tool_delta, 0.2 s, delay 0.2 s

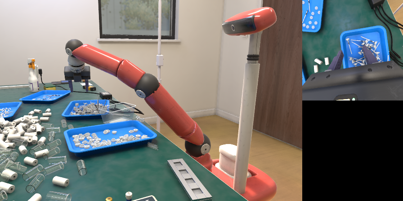R -347 213 1103, -12 87 48, 97 0 24, 60. Camera 1069, 0 24 97, 100 0 0

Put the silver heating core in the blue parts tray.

done
